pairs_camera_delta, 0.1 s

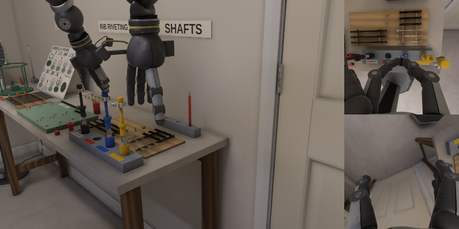R -48 -17 661, 4 95 32, -33 -29 90, 126, tips 0 -75 145, 23 74 147, 0 74 147, -23 74 147. L -219 -88 1012, 28 76 59, 62 33 -72, 3, tips 0 11 145, 23 -102 129, 0 -10 148, -23 -101 131. Base. Camera 465, -4 -95 -32

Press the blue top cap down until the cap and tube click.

R: position x=+0 y=+0 z=+0 | L: position x=+0 y=+6 z=+3 rotation rx=+0.0 ry=+0.0 rz=+0.1 grip=-3 thumb thumb_x=+0 thumb_y=-5 thumb_z=-2 index index_x=+0 index_y=+1 index_z=+1 middle middle_x=+0 middle_y=+11 middle_z=-5 ring ring_x=+0 ring_y=+0 ring_z=-1 | base forward=+0 left=+0 turn_left=+0.0
